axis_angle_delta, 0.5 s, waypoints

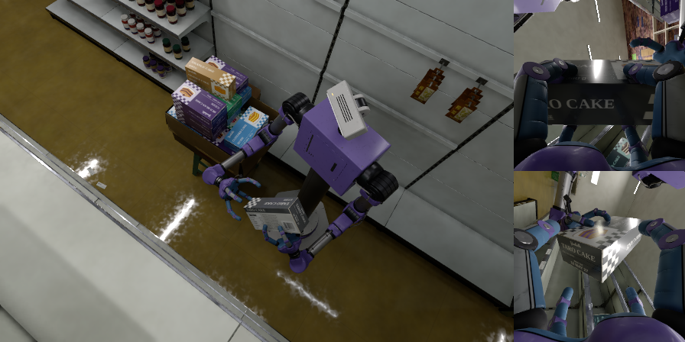R 441 -122 1007, -17 96 22, 49 -11 86, 175, tips 0 -98 179, 97 0 179, 0 97 179, -98 0 179. L 401 60 1045, -7 -77 64, -41 -56 -72, 117, tips 0 68 179, 65 2 179, -2 -68 178, -67 -2 178. Camera 803 264 2510, -31 -29 -91, -76 65 5

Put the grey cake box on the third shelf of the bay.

right position: -0.4 3.1 0.6; rotation: 0.79 0.23 -0.57 0.9; gripper: 17.5; thumb: 0.0 0.0 0.0; index: 0.0 0.0 0.0; middle: 0.0 0.0 0.0; ring: 0.0 0.0 0.0
left position: -0.1 -0.1 0.1; rotation: -0.21 0.61 -0.76 0.1; gripper: 10.1; thumb: 0.0 -1.3 -0.2; index: -1.7 -1.2 -0.3; middle: 1.3 1.8 -0.3; ring: 1.6 1.3 -0.3
